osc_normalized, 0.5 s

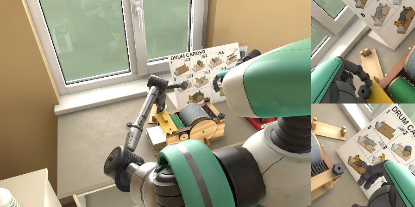R 596 -236 1013, -1 0 -100, 90 44 -1, 36, tips 15 22 125, 24 72 125, 6 73 125, -10 40 66, -21 39 60. L 604 72 992, -1 2 -100, -97 25 1, 4, tips 1 -32 125, 28 -59 125, 7 -44 69, -10 -42 62, -21 -40 56. Base. Camera -215 331 1655, 77 -22 -59, -31 -95 -5

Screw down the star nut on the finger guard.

[0.000, 0.000, 0.000, 0.000, 0.000, 0.000, 0.25, 0.000, 0.000, 0.000, 0.000, 0.000, 0.000, 0.000, 0.000, 0.000, 0.000, 0.000, 0.000, 0.000, 0.000, 0.000, 0.000, 0.000, 0.000, 0.000, 0.000, 0.000, 0.66, 0.032, 0.098, 0.007, -0.035, -0.093, 0.009, 0.000, 0.000, 0.000, 0.000, 0.000, 0.000, 0.000, 0.000, 0.000, 0.000, 0.000, 0.000]
